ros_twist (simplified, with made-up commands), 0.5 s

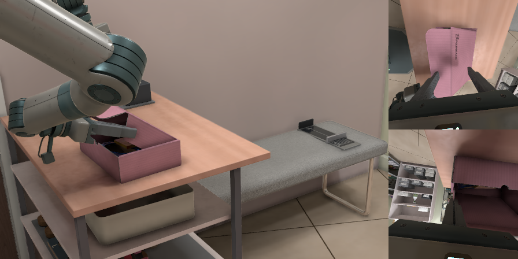R 530 32 869, 93 12 -36, -12 99 2, 2. L 512 150 944, 24 -12 -96, 94 29 20, 91. Base. Camera 178 -1142 1331, 38 85 -36, 90 -42 -5

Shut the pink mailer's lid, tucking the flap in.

right_twist: {linear: {x: -0.033, y: -0.013, z: 0.018}, angular: {x: -0.08, y: 0.01, z: 0.09}}
right_gripper: {position: 0.017}
left_twist: {linear: {x: 0.012, y: -0.078, z: -0.018}, angular: {x: 0.12, y: 0.12, z: -0.17}}
left_gripper: {position: 0.091}
cmd_vel: {linear: {x: 0.000, y: 0.000}, angular: {z: 0.000}}
